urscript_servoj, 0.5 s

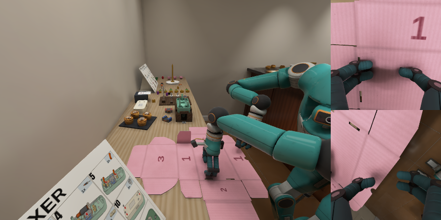R joints 75 53 -66 136 -132 83 61, 386 -60 8, 32 24 -92, -74 -54 -40, 40, tips 0 -29 129, 12 28 131, -12 28 130. L joints 94 35 -68 76 -108 87 -30, 579 61 4, 10 4 -99, 0 -100 -4, 49, tips 0 34 130, 12 -33 132, -12 -32 132. Torso joints 420. Base. Camera 724 537 479, 4 -91 -40, -100 -3 -3
servoj([1.3082, 0.9221, -1.1495, 2.3780, -2.3066, 1.4536, 1.0626]) # right
rq_move(174) # right
set_thumb([0.000, -0.029, 0.129]) # right
set_index([0.012, 0.028, 0.131]) # right
set_middle([-0.012, 0.028, 0.130]) # right
servoj([1.6394, 0.6092, -1.1858, 1.3270, -1.8832, 1.5143, -0.5172]) # left
rq_move(156) # left
set_thumb([0.000, 0.034, 0.130]) # left
set_index([0.012, -0.033, 0.132]) # left
set_middle([-0.012, -0.032, 0.132]) # left
set_torso([0.420])
set_base([0.000, 0.000, 0.0000])

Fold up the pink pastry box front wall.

servoj([1.2633, 0.9107, -1.1735, 2.3770, -2.4047, 1.4210, 1.0726]) # right
set_thumb([0.000, -0.030, 0.130]) # right
set_index([0.012, 0.029, 0.131]) # right
servoj([1.6315, 0.5955, -1.1978, 1.3050, -1.8968, 1.4992, -0.5218]) # left
rq_move(135) # left
set_thumb([0.000, 0.042, 0.135]) # left
set_middle([-0.012, -0.035, 0.134]) # left
